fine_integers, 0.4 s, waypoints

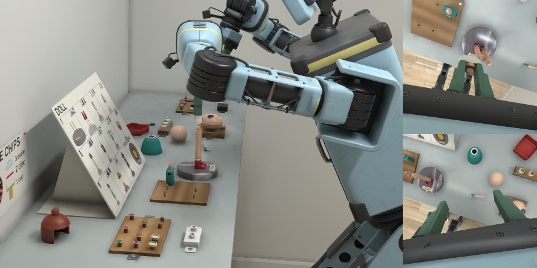R 421 -224 273, 37 21 -90, 50 -86 1, 80. L 435 33 199, -1 0 -100, 15 -99 0, 17. Base. Camera 275 1758 657, 8 -95 -29, -99 -10 4
42113,-22449,27270,-28646,-7744,-6473,8000,43518,3314,19855,31303,2376,-180,1660,0,0,0

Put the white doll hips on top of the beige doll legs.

42135,-22432,27309,-28652,-7704,-6453,8000,43285,-230,19042,31315,160,-181,15,-40,-1,1
